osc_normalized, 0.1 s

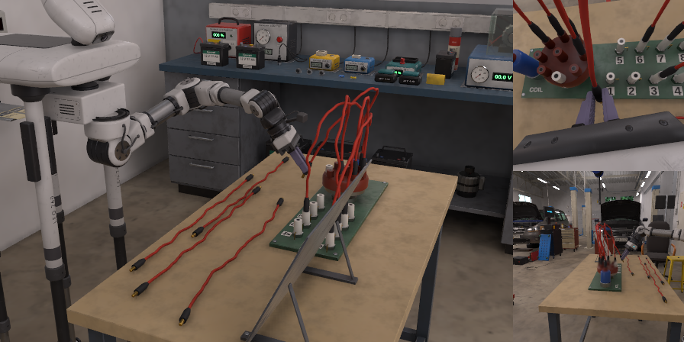R 787 203 952, 57 10 -82, 19 -98 1, 14. Base. Camera 1331 -1377 1566, -38 86 -35, 91 41 0

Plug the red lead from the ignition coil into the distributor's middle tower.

[0.046, 0.062, 0.029, 0.011, -0.067, -0.080, 1.00, 0.000, 0.000, 0.000]
